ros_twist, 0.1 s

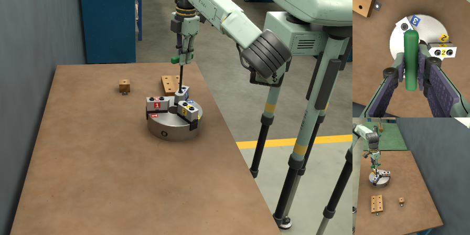R 523 -43 1070, 1 0 -100, -48 88 0, 17. Base. Camera 745 1013 1544, -16 -82 -55, -99 16 5

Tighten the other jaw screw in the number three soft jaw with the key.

twist: {linear: {x: 0.000, y: 0.000, z: 0.000}, angular: {x: 0.01, y: -0.02, z: 2.08}}
gripper: {position: 0.000}
cmd_vel: {linear: {x: 0.000, y: 0.000}, angular: {z: 0.00}}
